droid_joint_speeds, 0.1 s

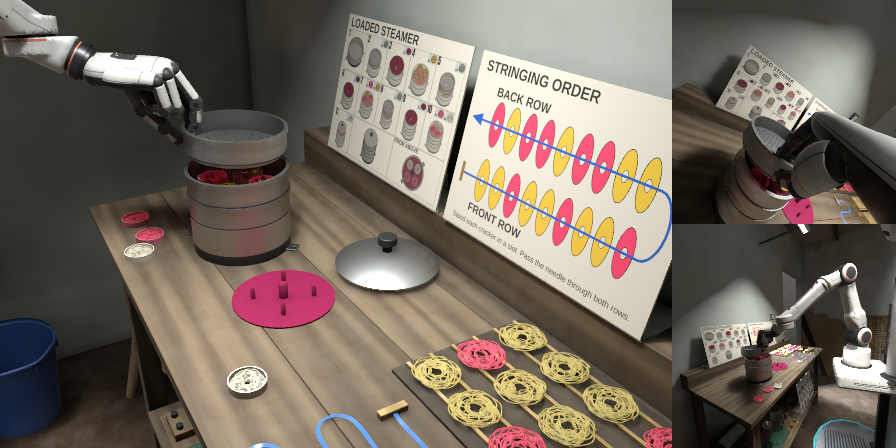R joints -34 14 117 -95 67 103, 633 144 229, 32 -23 -92, 73 -56 39, 1, tips 21 56 176, 34 76 178, 9 79 178, -15 61 80, -31 60 72. Torso joints 527. Base. Camera 97 -898 613, 59 67 -45, 75 -66 -1

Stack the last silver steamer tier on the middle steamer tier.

[0.00, 0.01, 0.10, -0.06, -0.03, 0.14, 1.00, 0.000, 0.000, 0.000, 0.000, 0.000, 0.000, 0.000, 0.000, 0.000, 0.000, 0.000, 0.000, 0.000, 0.000, 0.000, 0.000, 0.000, 0.000, 0.00]
